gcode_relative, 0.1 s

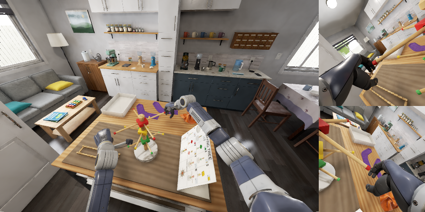R 704 -71 1183, 8 5 -100, 84 53 9, 26, tips 15 26 124, 24 67 125, 7 68 126, -10 41 65, -22 39 58. L 500 293 1187, 45 27 -85, -72 -45 -52, 25, tips 15 -27 124, 24 -67 125, 7 -67 125, -10 -41 64, -22 -40 58. Base. Head 0 37. Camera 121 -1 1711, 79 0 -61, 0 -100 0

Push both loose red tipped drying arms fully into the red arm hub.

T1 G91 G1 X0.0 Y1.4 Z-12.8 A0.0 B0.2 C-0.5 S25.6
T2 G91 G1 X6.2 Y3.3 Z-11.5
T2 M100 (ring) 0.0 0.0 1.8
